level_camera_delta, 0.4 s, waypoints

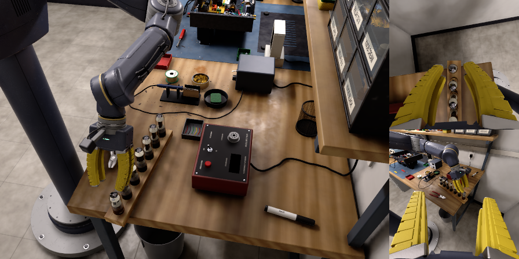R -483 453 418, 85 36 39, 37 11 -92, 110. L -211 671 463, -11 88 -47, -97 0 24, 43. Camera 1609, 0 72 70, 100 0 0

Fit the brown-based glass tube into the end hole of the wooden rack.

R500500500 L485447541500500501499
